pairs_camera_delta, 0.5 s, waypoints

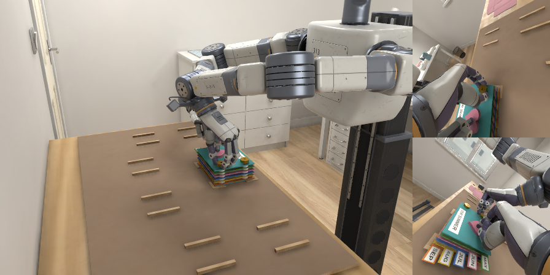R 29 31 1071, 19 98 -11, 28 -16 -95, 0, tips 21 44 81, 17 50 125, 6 43 75, -10 40 66, -22 39 60. L 40 66 992, 2 92 40, -79 -23 56, 16, tips 16 -31 124, 24 -62 125, 7 -64 125, -10 -43 56, -22 -42 51. Base. Camera 518, -2 -92 -39

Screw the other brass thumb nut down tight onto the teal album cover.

R: position x=+0 y=+2 z=+1 rotation rx=+0.2 ry=+0.0 rz=+0.0 thumb thumb_x=+1 thumb_y=+0 thumb_z=+0 index index_x=-1 index_y=+3 index_z=+0 middle middle_x=+0 middle_y=+0 middle_z=+0 ring ring_x=+0 ring_y=+0 ring_z=+0 little little_x=+0 little_y=+0 little_z=+0 | L: position x=+0 y=+0 z=+0 rotation rx=-0.4 ry=+0.4 rz=+0.5 grip=+4 thumb thumb_x=+0 thumb_y=+3 thumb_z=+0 index index_x=+0 index_y=-3 index_z=+0 middle middle_x=+0 middle_y=-3 middle_z=+0 ring ring_x=+0 ring_y=+0 ring_z=+0 little little_x=+0 little_y=+0 little_z=+0 | base forward=+0 left=+0 turn_left=+0.0
